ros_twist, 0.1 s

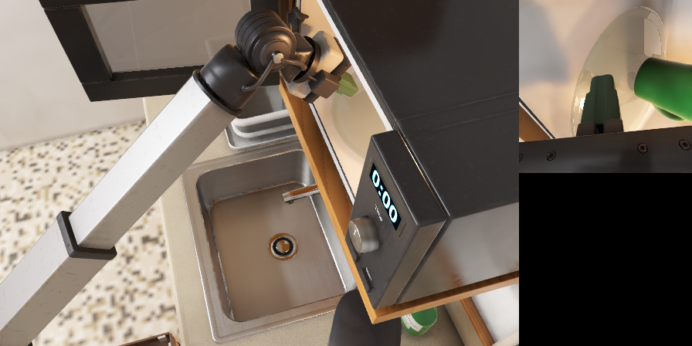R 954 214 1460, 74 -1 -67, 67 0 74, 0. Camera 699 -285 2014, 11 55 -83, 97 -25 -4

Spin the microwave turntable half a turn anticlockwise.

twist: {linear: {x: 0.042, y: 0.036, z: -0.044}, angular: {x: -0.02, y: -0.01, z: 0.10}}
gripper: {position: 0.000}
